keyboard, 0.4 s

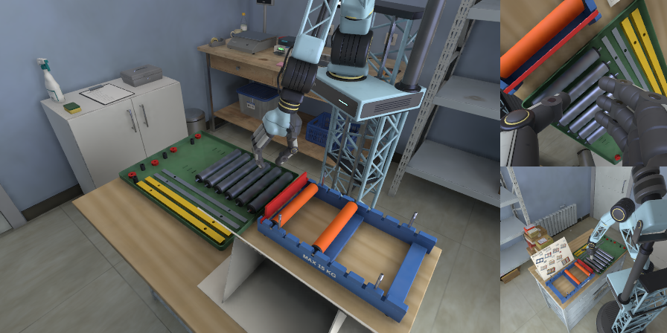R 63 536 759, -24 97 -3, -96 -25 -14, 39, tips 0 -32 176, 30 30 179, 0 30 178, -30 30 179. Base. Camera 715, 0 60 80, 100 0 0

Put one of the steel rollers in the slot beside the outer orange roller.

> a27 w26 q19
